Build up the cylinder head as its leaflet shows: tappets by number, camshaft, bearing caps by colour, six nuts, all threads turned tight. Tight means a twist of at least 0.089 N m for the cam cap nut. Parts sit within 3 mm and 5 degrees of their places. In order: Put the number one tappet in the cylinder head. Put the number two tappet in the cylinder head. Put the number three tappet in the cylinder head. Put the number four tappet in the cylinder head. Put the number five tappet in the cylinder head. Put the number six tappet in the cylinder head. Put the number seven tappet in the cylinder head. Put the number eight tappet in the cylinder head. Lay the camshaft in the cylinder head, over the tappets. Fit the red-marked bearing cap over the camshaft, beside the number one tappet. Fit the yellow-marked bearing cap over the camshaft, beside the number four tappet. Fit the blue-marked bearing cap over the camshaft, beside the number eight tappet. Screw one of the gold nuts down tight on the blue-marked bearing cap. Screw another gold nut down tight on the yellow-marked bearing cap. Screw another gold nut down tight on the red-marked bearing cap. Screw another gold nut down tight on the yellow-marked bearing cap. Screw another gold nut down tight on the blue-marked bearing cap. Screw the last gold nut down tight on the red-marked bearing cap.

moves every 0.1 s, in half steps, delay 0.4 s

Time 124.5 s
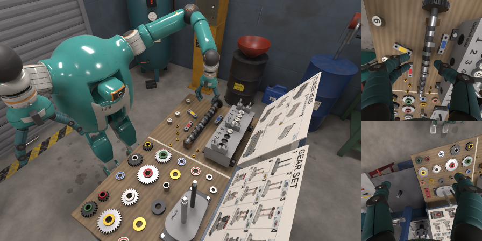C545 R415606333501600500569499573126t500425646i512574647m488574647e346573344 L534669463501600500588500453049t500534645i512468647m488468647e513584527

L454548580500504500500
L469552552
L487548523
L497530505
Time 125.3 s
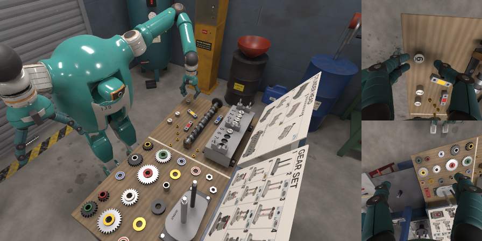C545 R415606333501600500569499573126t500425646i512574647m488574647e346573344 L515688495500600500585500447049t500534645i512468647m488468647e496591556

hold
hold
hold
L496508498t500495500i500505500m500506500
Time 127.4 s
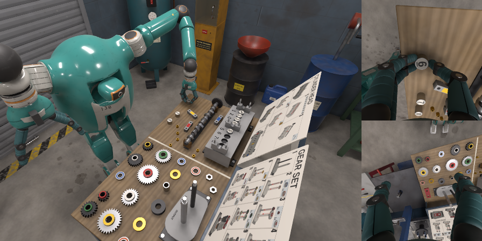C545 R415606333501600500569500573126t500425646i512574647m488574647e346573344 L514696494500600500585500447021t500521646i512483646m488483647e501591552

L523450456
L537450425
L547454405
L553456397e549484410
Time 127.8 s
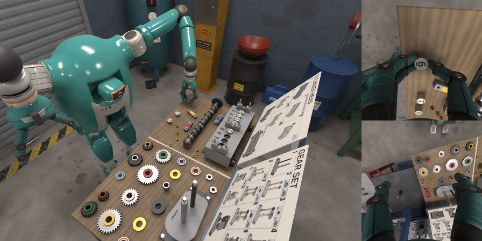C545 R415606333501600500569500573126t500425646i512574647m488574647e346573344 L514694494500600500585500447020t500520645i512483647m488483647e500591552

L551456396
L550454398
L550456398
L553458397
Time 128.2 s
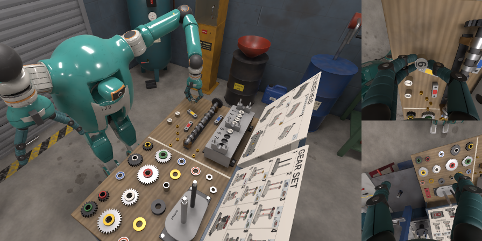C545 R415606333501600500569500573126t500425646i512574647m488574647e346573344 L521684479500600500585500447020t500520645i512483646m488483647e507590544

L553458397e519488398
L551456396
L551454396
L550458398
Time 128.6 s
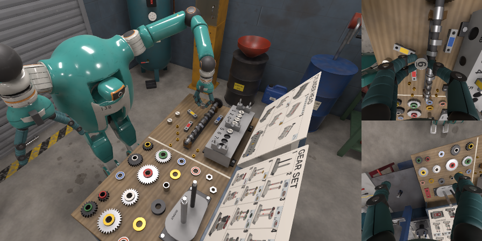C545 R415605333501600500569500573126t500425646i512574647m488574647e346573344 L533674457500600500585500447020t500520645i512483646m488483647e515586523

L551464400500498500500
L550470402t500490497i500507498m500509497
L543504417498500499500t500488496m500510497e487546399
L534542436e488560417
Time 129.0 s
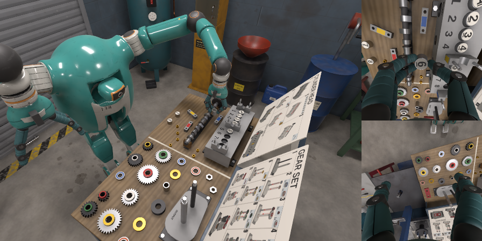C545 R415606333501600500569500573126t500425646i512574647m488574647e346573343 L545664434500600500585500447020t500520645i512483646m488483647e519585500

L522560466t500489496
L510550487i500508497
L505530498t500491497i500507498m500509497
L502510501t500492497i500505498m500508497
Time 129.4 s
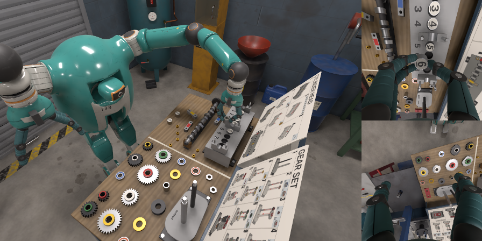C545 R415605333501600500569500573126t500425646i512574647m488574647e346573344 L555660413499600500585501447019t500519645i512483646m488483647e517592476

hold
hold
hold
hold
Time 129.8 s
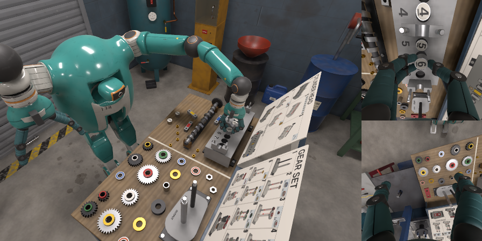C545 R415605333501600500569500573126t500425646i512574647m488574647e346573343 L558670408500600500585500447019t500519645i512483646m488483647e516600469

hold
L498514499499500502500
L496526498
L496530498
L498522499
L498520499
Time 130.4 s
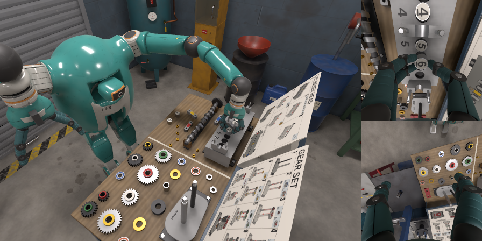C545 R415606333501600500569500573126t500425646i512574647m488574647e346573343 L558670408500600500585500447020t500520645i512483646m488483647e516600469

L500518500
L502516501t500491497i500506498m500509497
hold
Li500507498m500510497
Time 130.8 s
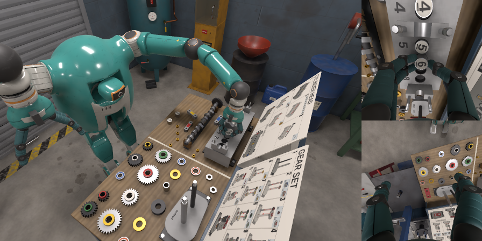C545 R415606333501600500569500573126t500425646i512574647m488574647e346573343 L558676408499600500585500447020t500520645i512483646m488483647e516603468

Lt500489497i500508498
Lt500492497i500506498m500508497
L500502500t500497499i500502499m500503499
L500500500t500501500i500499500m500499500
L500498500t500502500i500498500m500498500
